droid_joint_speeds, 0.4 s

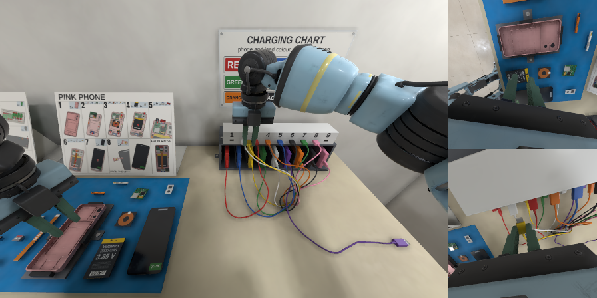R joints 135 13 -92 63 -78 98 -128, 606 -79 159, -1 0 -100, -3 -100 1, 16. L joints 151 74 -104 132 -74 96 -52, 364 320 127, 0 0 -100, 94 -34 -1, 21. Torso joints 361. Base. Head 0 37. Camera 217 0 426, 80 0 -61, 0 -100 0

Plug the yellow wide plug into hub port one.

[-0.01, -0.09, 0.00, -0.12, 0.00, 0.02, -0.08, 1.00, 0.00, 0.00, 0.00, 0.00, 0.00, 0.00, -0.01, 0.81, 0.000, 0.000, 0.000, 0.000, 0.00, 0.00]
